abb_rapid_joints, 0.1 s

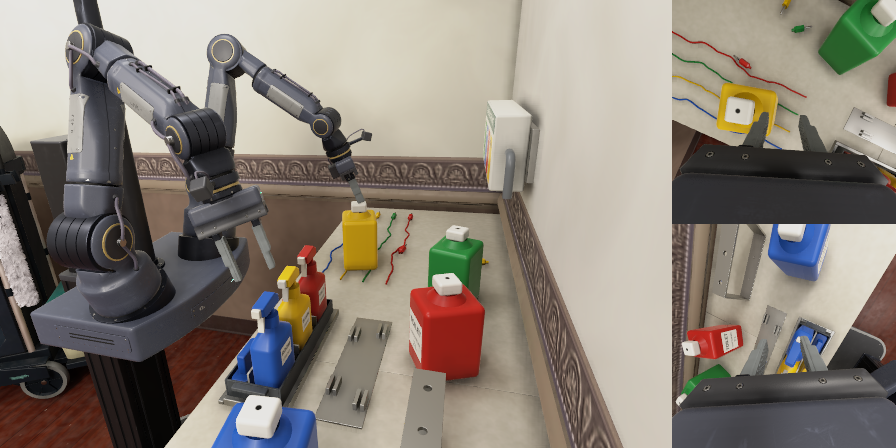R joints -90 40 -105 120 28 48 37, 397 -216 300, 33 -6 -94, -86 -43 -28, 46. L joints -19 7 -31 115 -31 36 27, 437 343 252, 35 13 -93, 35 -94 0, 43. Torso joints 584. Base. Camera 707 -747 593, -28 89 -35, 96 28 -4
T_ROB_R: MoveAbsJ [-90.1,40.2,-104.8,119.9,27.6,47.8,37.1], vmax, fine, tool0;
T_ROB_R: g_MoveTo 46.1;
T_ROB_L: MoveAbsJ [-18.7,7.3,-31.4,114.8,-30.9,36.0,27.1], vmax, fine, tool0;
T_ROB_L: g_MoveTo 43.1;
Set_torso [583.8];
Set_base [0.0,0.0,0.0];

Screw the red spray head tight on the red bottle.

T_ROB_R: MoveAbsJ [-87.9,35.3,-108.0,120.0,24.3,44.5,30.6], vmax, fine, tool0;
T_ROB_L: MoveAbsJ [-18.7,7.3,-31.4,114.8,-31.0,36.0,27.1], vmax, fine, tool0;
Set_base [-0.2,0.0,0.0];
